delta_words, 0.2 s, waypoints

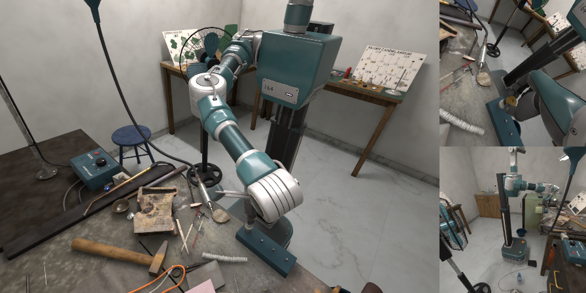R 104 469 361, 2 100 1, 6 -1 100, 17, tips 16 30 124, 21 61 125, 4 64 125, -13 58 122, -28 60 109. Base. Camera 1371, 3 58 82, 100 -5 0

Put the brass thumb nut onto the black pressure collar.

R right 2 down 1 away 3 cw 29 close 15t500512497i500495499m500495498r500501500l500501500 B500500500
